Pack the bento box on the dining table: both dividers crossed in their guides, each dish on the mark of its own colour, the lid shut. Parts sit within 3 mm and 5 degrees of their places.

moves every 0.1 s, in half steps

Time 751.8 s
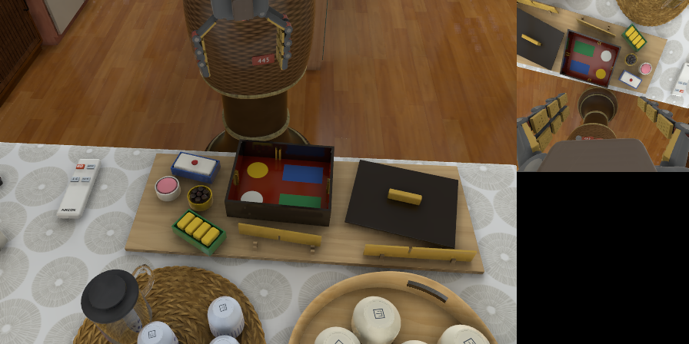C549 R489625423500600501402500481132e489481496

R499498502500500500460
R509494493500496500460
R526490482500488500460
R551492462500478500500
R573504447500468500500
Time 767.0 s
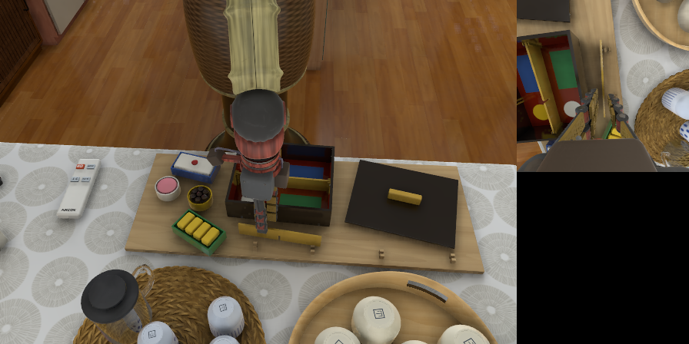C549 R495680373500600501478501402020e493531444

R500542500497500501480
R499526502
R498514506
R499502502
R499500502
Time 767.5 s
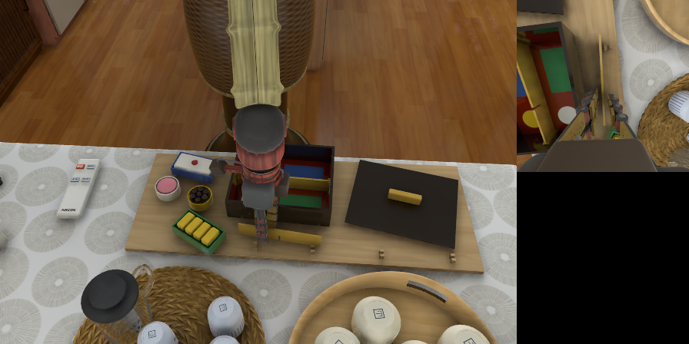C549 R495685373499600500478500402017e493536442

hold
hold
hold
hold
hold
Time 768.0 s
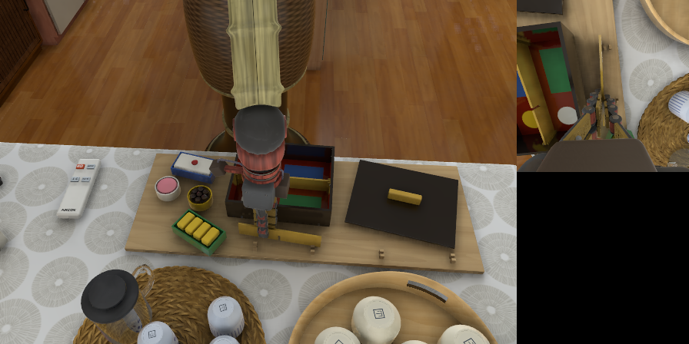C549 R495686373499600500478500402003e493536442

hold
R499472502500502500500
R499446504500506500500
R501416509498518499500
R502410518498530499500
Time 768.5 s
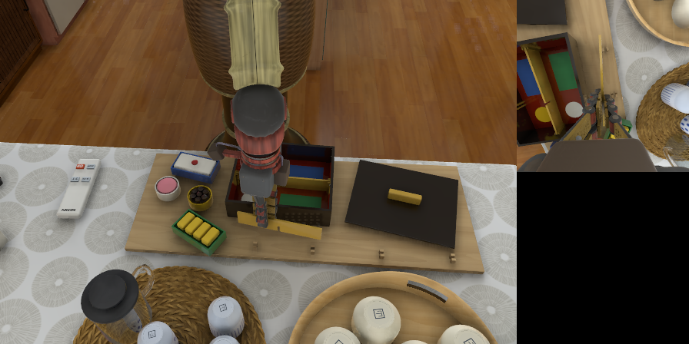C549 R496675374499600499470499405002e493529445

R505416526498538499500
R506434533501540498500
R506454539501540498500
R505464541500542500500
R508474546500542500500
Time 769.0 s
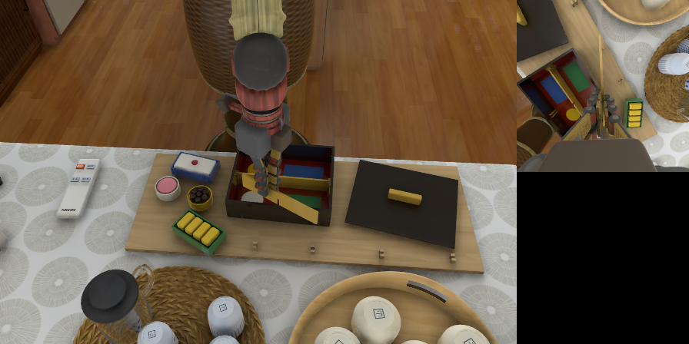C549 R497661382499600498439498421002e493515454

R509478549500540500500
R508486550499540497500
R508492550499540497500
R507498552499540497500
R507502552500540500500
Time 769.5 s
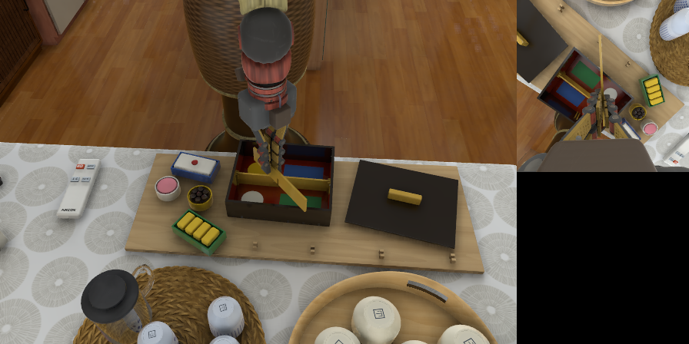C549 R499660395499600497415498447002e495508462

R508504550498540499500
R508508550498540499500
R508510550499540497500
R508510546499540497500
R506514543499542497500
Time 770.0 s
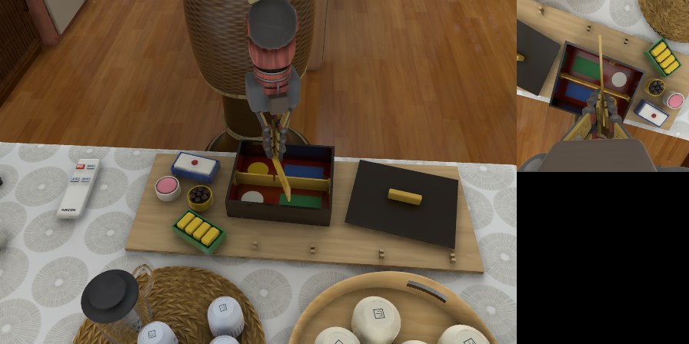C549 R501663407499600495402498479002e496505466

R505516541499542497500
R505516536499540497500
R503514529499536497500
R501510520499530497500
R500508511498522499500
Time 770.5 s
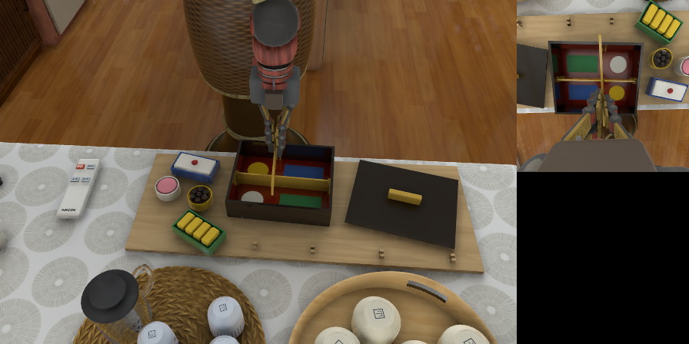C549 R503667414499600494401500511002e497505468

R499508504500514500500
R499508502500508500500
R499506502
hold
hold
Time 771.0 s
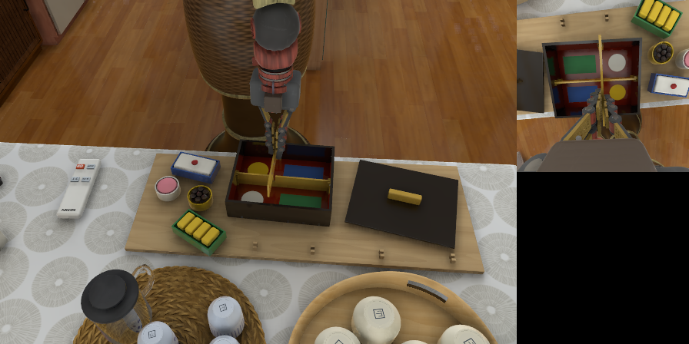C549 R503669414499600494401499516002e498507467

hold
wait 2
R497500497498500499500
R497504497498498499500
R497508497
R497508501
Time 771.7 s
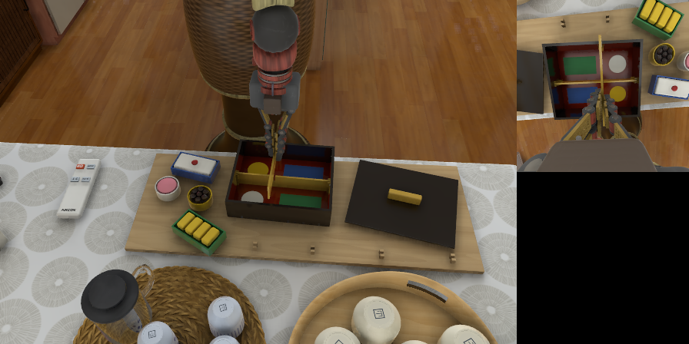C549 R503670413499600494401500515002e497508466

R499508504
R498506506
R500506506
R500504504501500498500
R499504502
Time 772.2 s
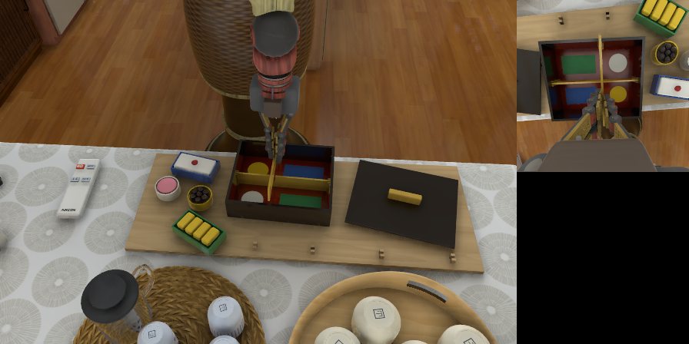C549 R503672414499600494401500515002e498509465

R497504501503500499500
R497504501504500500500
R500502500504500500500
R500500500504500500500
R498500499503500499500
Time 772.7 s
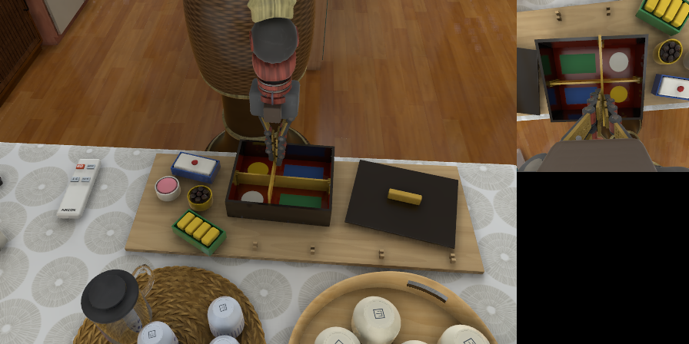C549 R503674413500600497401500515002e497511463

R498500499503500499500
R497502501503500499500
R498504499503500499500
R498508499503500499500
R500508500
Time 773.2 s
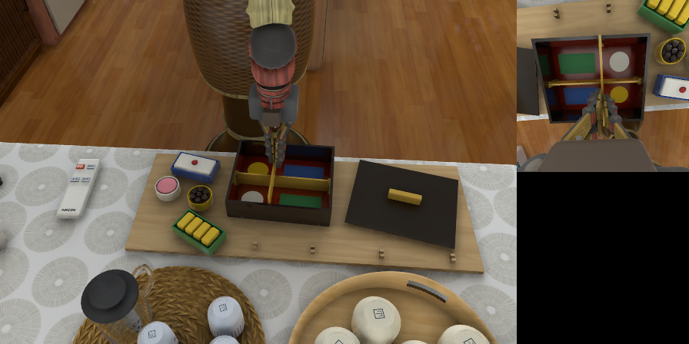C549 R502675413501600500401501515002e497513461

R499508502
R499508502
R499512502
R499512502
R499510502
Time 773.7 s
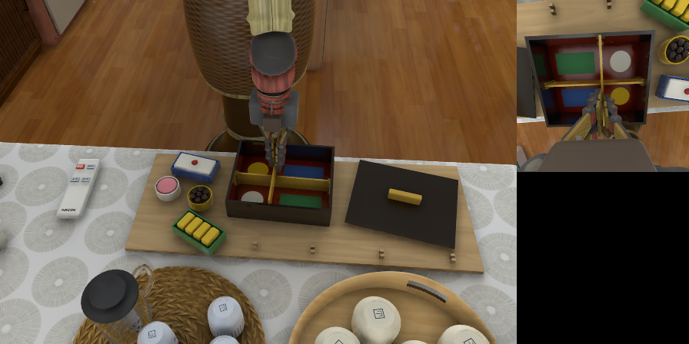C549 R503679413501600500401500515002e497515459

R499508502
R499508502
R499508502
R497508501
R499510502
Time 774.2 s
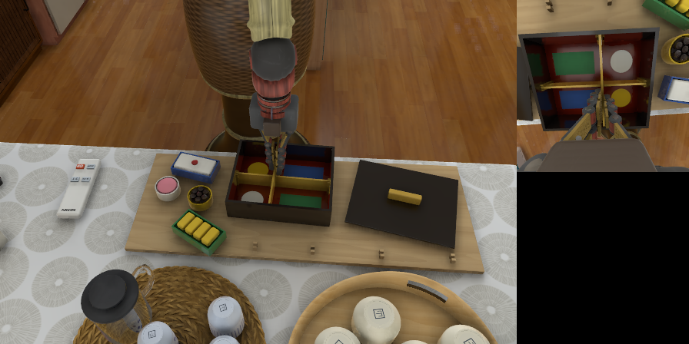C549 R503681413501600500401500515002e497517458

R499510502
R499510502
R499508502
hold
hold
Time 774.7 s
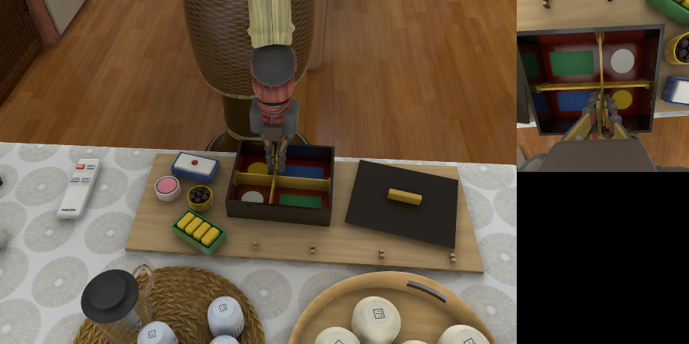C549 R503684413501600501401500515002e498519457

R499500502500500500510
R499500502500500500507
hold
hold
hold
hold
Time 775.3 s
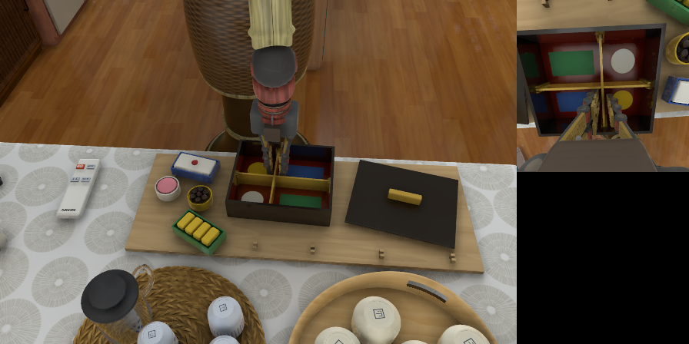C549 R503684413500600501401500515015e498520456

hold
hold
R497472501
R497444501
R494410500
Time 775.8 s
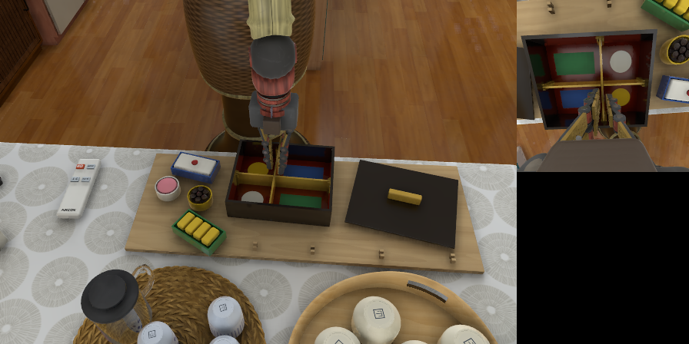C549 R502678413501600501401500515013e497516459

R482394502500500500540
R457396494500500500540
R428414491500500500540
R403448485500502500540
R386474483502502501540
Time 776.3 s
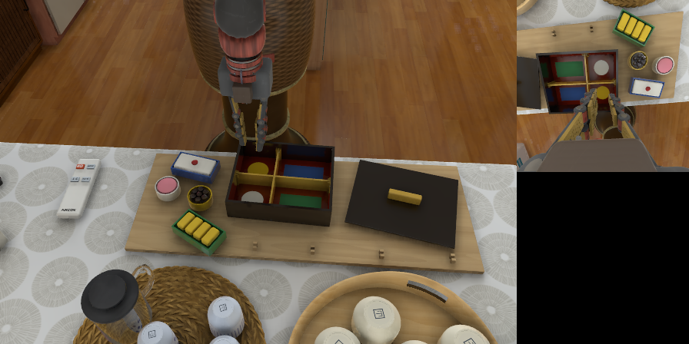C549 R487658411501600500401501515028e489502470

R382500483502500501539
R381514481
R384526484499500502500
R386532485
R391538487499502504500
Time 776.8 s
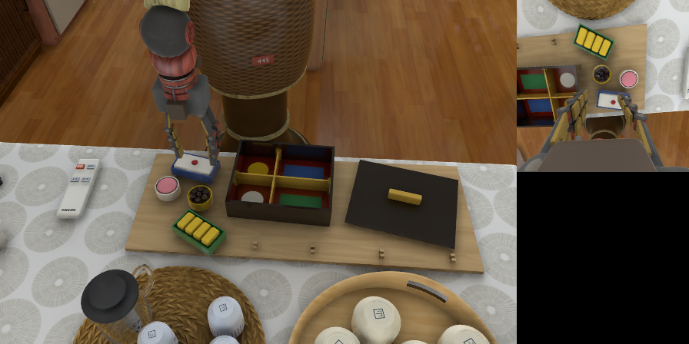C549 R459663406501600500401501515063e473507465

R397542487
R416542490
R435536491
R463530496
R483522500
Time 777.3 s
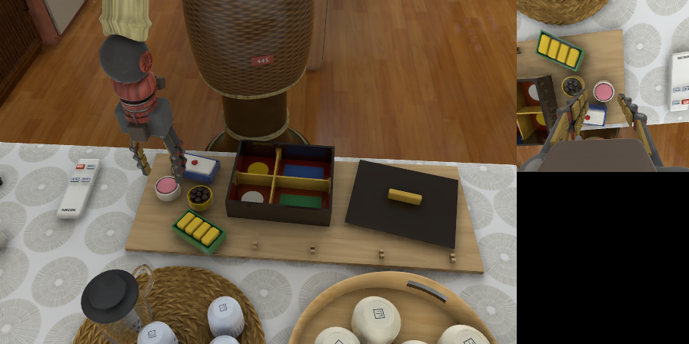C549 R442673404501600500401501516063e461516460

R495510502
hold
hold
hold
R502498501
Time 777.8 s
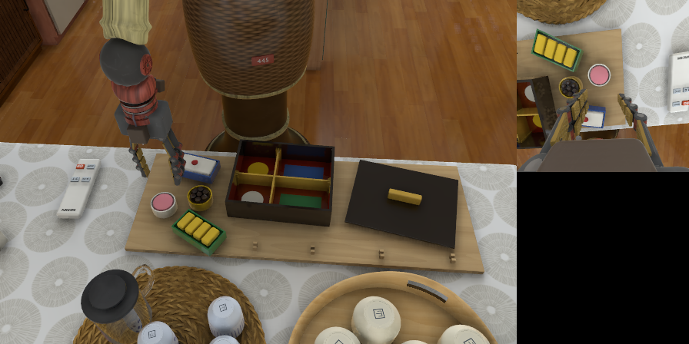C549 R441674404500600500401500516063e461518460

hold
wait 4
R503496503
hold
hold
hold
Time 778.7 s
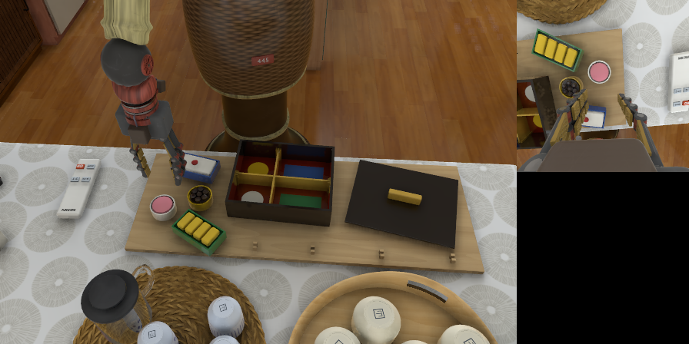C549 R442674404500600500401500516063e461518460

R501478496500494500500
R502460490500486500500
R500446472500476500500
R501450460502470501500
R499470448502468501500
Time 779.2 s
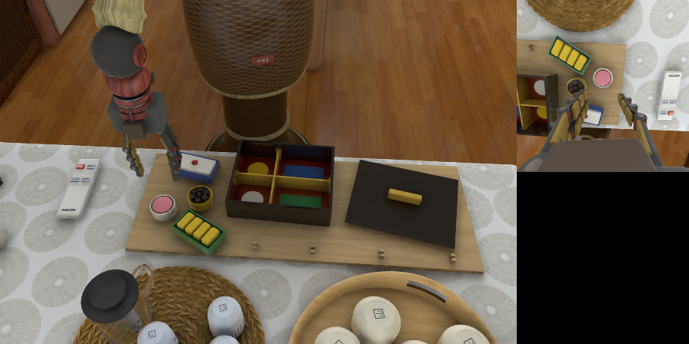C549 R441665397500600500400500499063e462514461

R499500452502470501500
R500530468500476500500
R501542481498482499500
R501540496498488499500
R502526501
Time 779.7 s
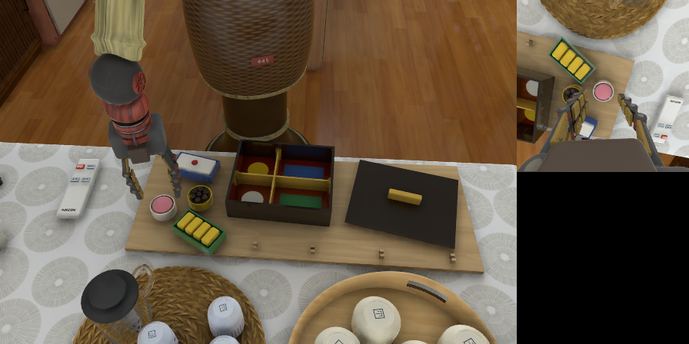C549 R441673391500600501402500482063e462522455

R501510503
hold
hold
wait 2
R501512503
R499528502499498502500
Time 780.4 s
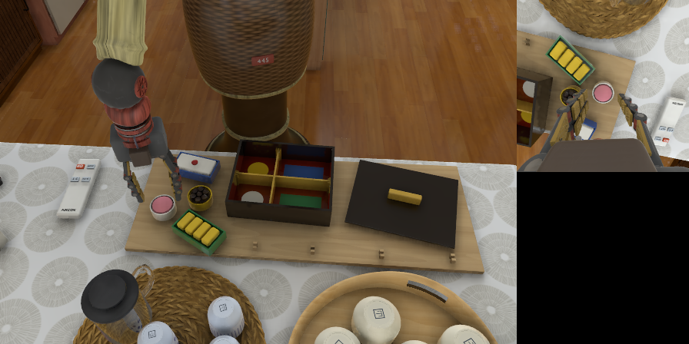C549 R441676391500600501402500482063e461524454

R499538502
R501530498
R502520501
R501510503500500500486
R501504503
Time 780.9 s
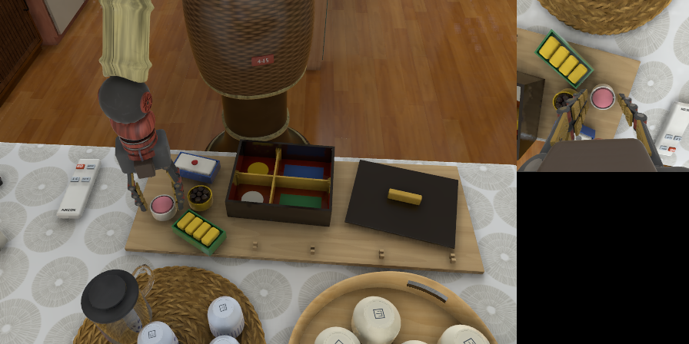C549 R441683391499600501402500481063e461529451

R501500503
R501498503
hold
hold
hold
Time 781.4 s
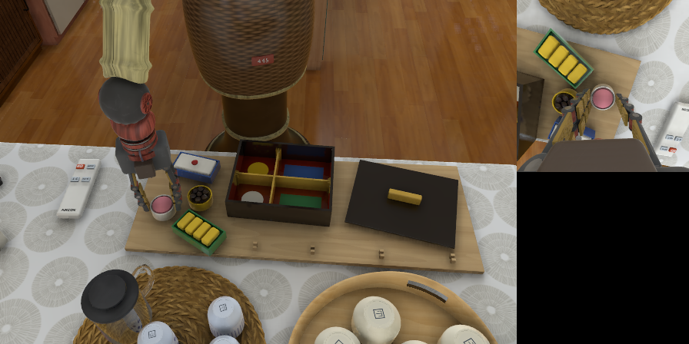C549 R441683391499600501402500481052e461530451

hold
R501474503
R506448502
R525420501499506502500
R553412508499510502500
R579416512499516502500
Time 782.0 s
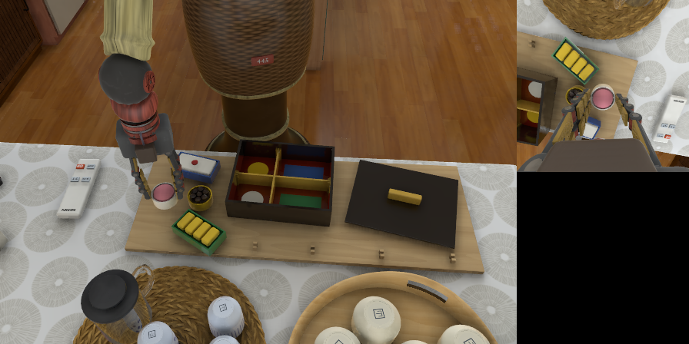C549 R445671391499600500401499484051e465520455

R594428513499518502500
R604444513502522501500
R611458514502522501500
R614476515502524501500
R614494517501522503500
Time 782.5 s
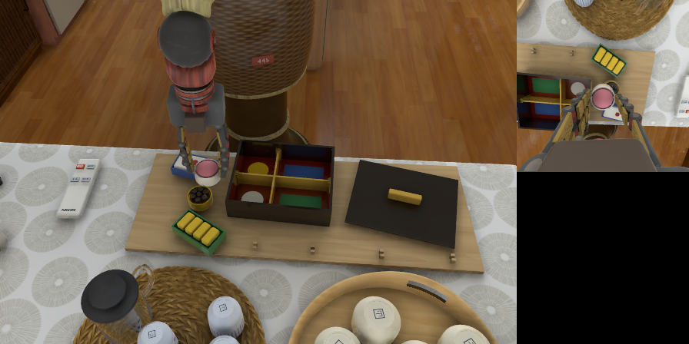C549 R471658394497600501400497502051e481508462

R604522515499520502500
R587548515500518500500
R554560511500512500500
R526556504
R507542503
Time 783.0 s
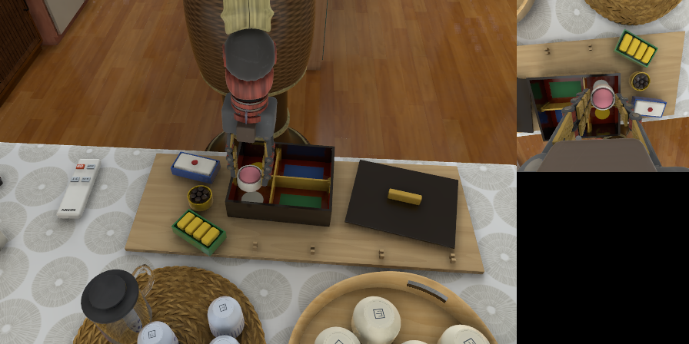C549 R489669396494600501401494515051e491514458

R501526503499500497500
R499510502
R499502502
hold
hold
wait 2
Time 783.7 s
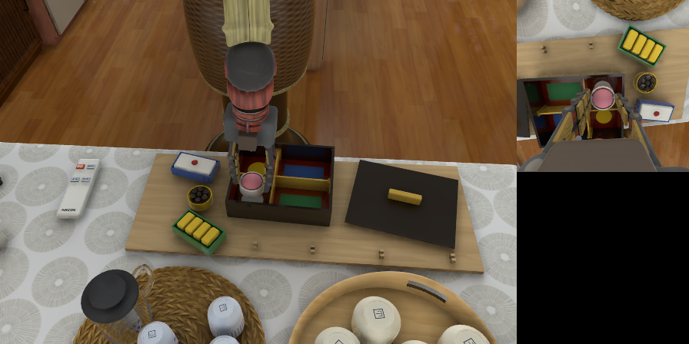C549 R490673397495600501401495515051e491517456

hold
R497496501
hold
R497496501
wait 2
R499510502
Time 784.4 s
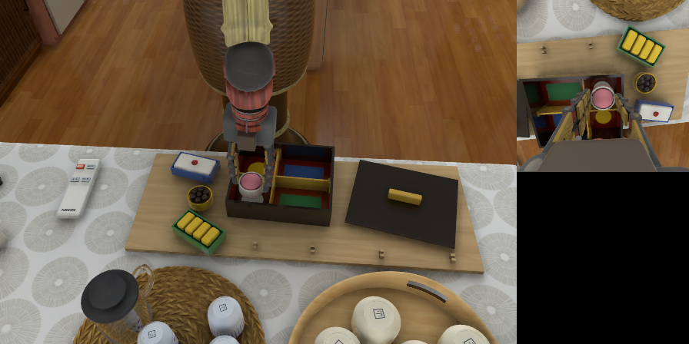C549 R489673396495600501401495515051e491517456

R498524499502500501500
R497532501
R500528500
R499520502
R500512504
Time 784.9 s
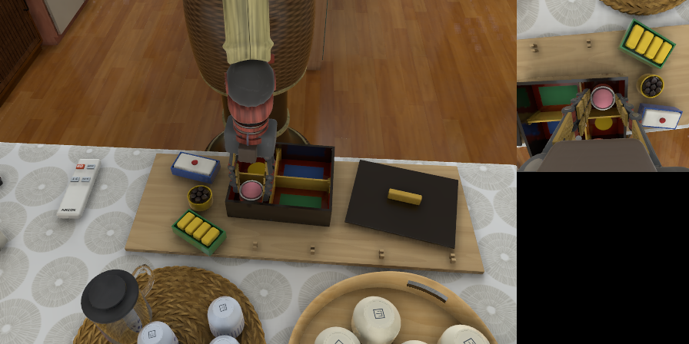C549 R489680396495600502401495515051e491522452

R499504502
R499500502500500500505
hold
R499496502
hold
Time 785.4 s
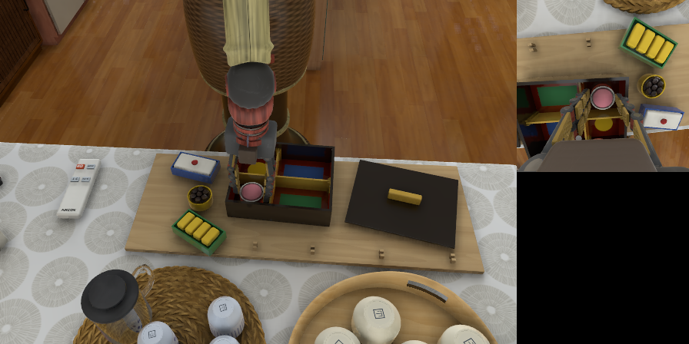C549 R489681396495600502401495515056e491523452

hold
hold
R499490502
R499484502
R499472502
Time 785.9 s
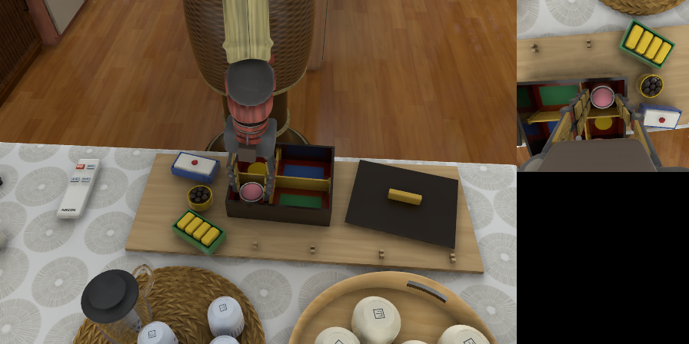C549 R489679396495600502401495515056e491522453

R497464503
R484442502
R467428502499502497514
R438438499
R415464503500500496500
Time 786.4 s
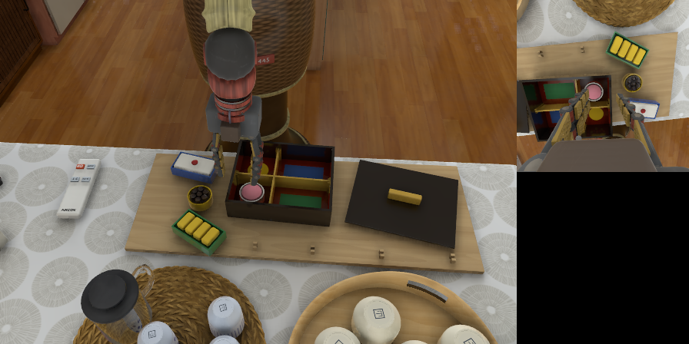C549 R481666396496600501401496516057e487513458

R402498502500500496500
R405520501
R421534503501502498500
R444532501
R468528505
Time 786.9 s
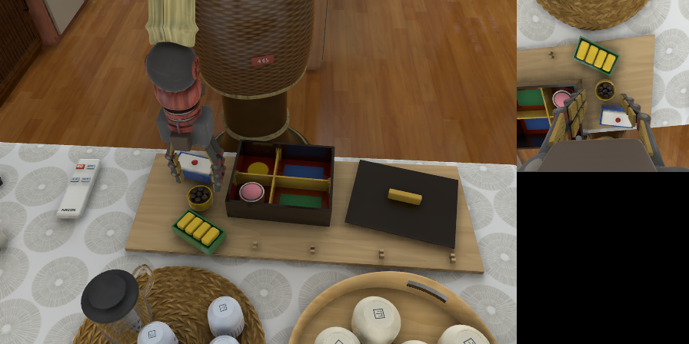C549 R461672396500600501401500516071e474517457

R486518503497500501500
R499510504
hold
hold
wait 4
R504496501
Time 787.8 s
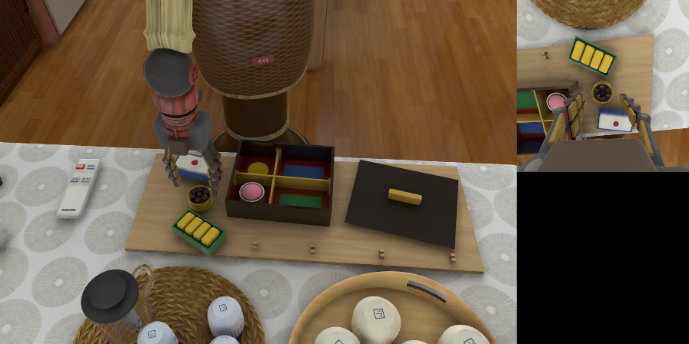C549 R460675396499600501401499516071e472519456

hold
hold
R501496503
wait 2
R501512503
R501526503501498498500
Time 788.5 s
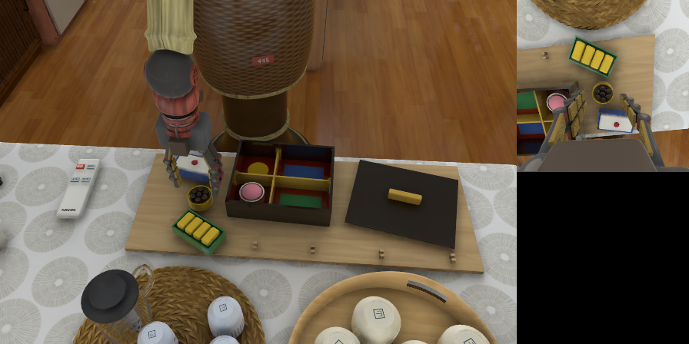C549 R461676397499600501401499516070e472519455

R500536504
R499530502500500500500
R499520502
R501510503499500502478
R501504503
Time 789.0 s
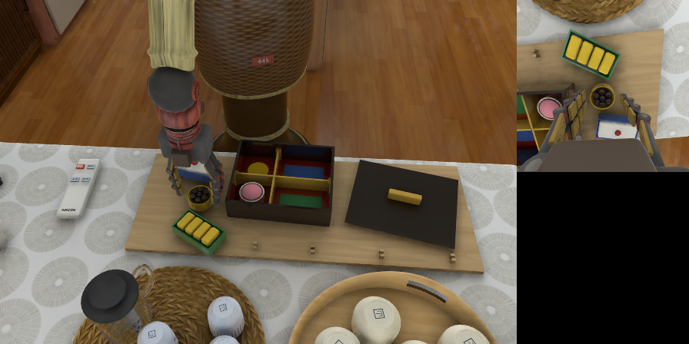C549 R460683397500600501401499515071e472525452

hold
R502498501
hold
hold
R501496503
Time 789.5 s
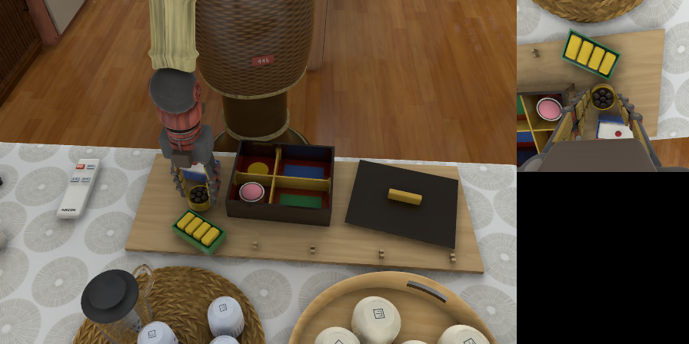C549 R461683397499600501401499515053e472525452

hold
hold
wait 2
R503476503
R505452504
R512422509
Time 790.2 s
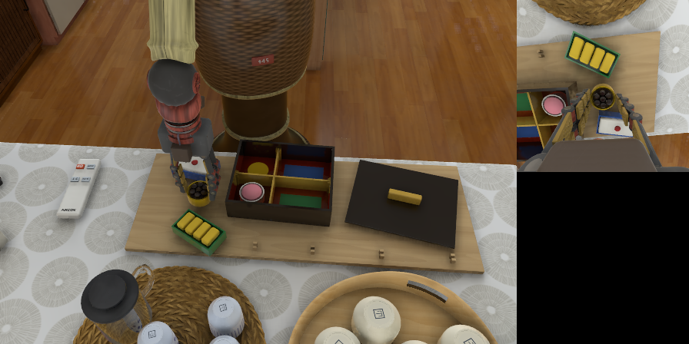C549 R461678397499600501401499515052e472522454

R523408518
R540406529
R556418537502500501500
R570440547501500503500
R580462553
